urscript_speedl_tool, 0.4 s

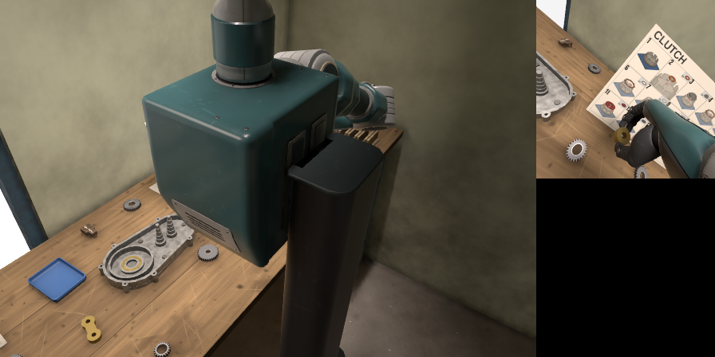R -128 743 999, 0 100 0, -85 0 53, 25, tips 15 27 124, 24 67 125, 7 67 125, -10 43 56, -22 42 51. Base. Camera 861, 1 61 79, 100 -2 0

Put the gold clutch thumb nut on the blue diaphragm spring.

speedl(in_tool([-0.027, -0.011, -0.001, 0.00, 0.00, 0.09]), a=5)
rq_move(227)
set_thumb([0.000, 0.000, 0.000])
set_index([0.000, 0.000, 0.000])
set_middle([0.000, 0.000, 0.000])
set_ring([0.000, 0.000, 0.000])
set_little([0.000, 0.000, 0.000])
set_base([0.000, 0.000, 0.000])
